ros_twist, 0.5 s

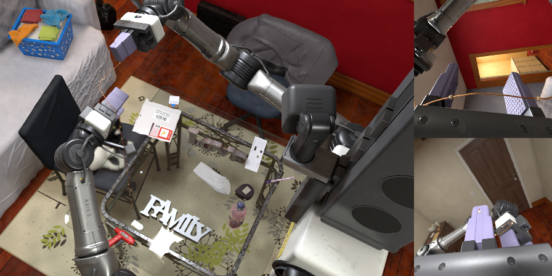R 597 -22 1853, 5 100 1, 94 -5 -35, 0. L 609 6 1691, 0 -100 0, 32 0 -95, 66. Base. Camera 191 420 2482, 19 -47 -86, -88 -46 6

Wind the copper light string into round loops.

right_twist: {linear: {x: -0.078, y: 0.080, z: 0.127}, angular: {x: -0.04, y: -0.51, z: 0.08}}
right_gripper: {position: 0.000}
left_twist: {linear: {x: -0.069, y: 0.114, z: 0.153}, angular: {x: 0.01, y: -0.95, z: 0.02}}
left_gripper: {position: 0.080}
cmd_vel: {linear: {x: 0.000, y: 0.000}, angular: {z: 0.000}}
